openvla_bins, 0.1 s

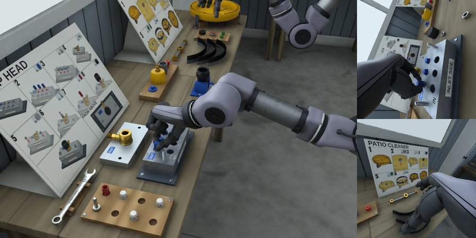R 113 -407 1239, -31 82 47, -40 -56 72, 96, tips 15 -12 123, 26 105 124, 5 106 125, -16 106 122, -40 102 103. L -54 59 852, -50 77 39, 53 63 -57, 3, tips 14 -33 124, 21 -57 125, 5 -45 63, -12 -43 56, -28 -40 51. Base. Camera 1474, 0 -81 -59

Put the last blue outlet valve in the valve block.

128 128 128 128 128 128 255 128 128 128 128 128 128 128 128 128 128 128 128 128 128 128 128 129 128 128 128 128 0 128 128 128 128 128 128 128 128 128 128 128 128 128 128 128 128 128 128
